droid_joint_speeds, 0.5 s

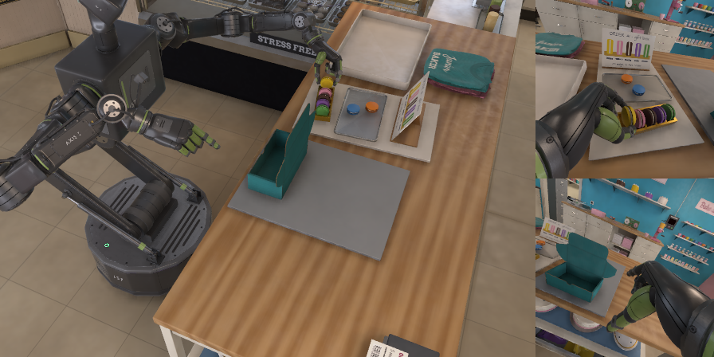R joints 130 78 -94 131 81 -63 64, 425 -225 230, 33 34 -88, 94 0 35, 72, tips 15 -12 123, 15 106 124, 6 43 74, -10 40 66, -21 39 60. L joints 49 62 -30 80 93 -57 30, 590 367 63, 16 -70 -70, -98 -22 0, 23, tips 15 -20 124, 15 -73 125, 7 -43 69, -10 -41 61, -21 -40 55. Torso joints 239. Base. Camera 923 -988 1114, -25 62 -75, 92 38 1

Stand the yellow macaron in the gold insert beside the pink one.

[0.00, 0.00, 0.00, 0.00, 0.00, 0.00, 0.00, 0.26, 0.000, 0.000, 0.000, 0.000, 0.000, 0.000, 0.000, 0.000, 0.000, 0.000, 0.000, 0.000, 0.000, 0.000, 0.000, -0.06, -0.01, 0.01, 0.00, 0.00, 0.05, -0.03, 0.91, 0.000, 0.000, 0.000, 0.000, 0.000, 0.000, 0.000, 0.000, 0.000, 0.000, 0.000, 0.000, 0.000, 0.000, 0.000, 0.000, 0.000, 0.000, 0.000]
